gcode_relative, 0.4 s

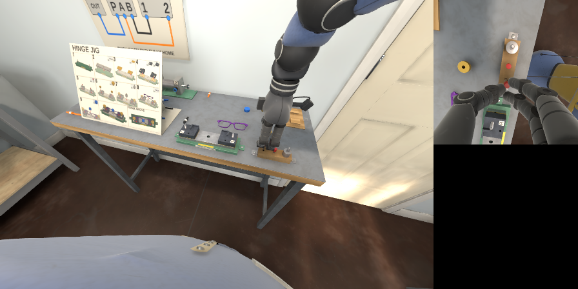R 492 4 74, 1 0 -100, -98 -22 0, 0, tips 0 -11 176, 15 14 179, -15 5 176. Base. Camera 127 26 426, 61 25 -75, 38 -93 0

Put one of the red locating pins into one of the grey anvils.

G91 G1 X0.4 Y0.4 Z9.5
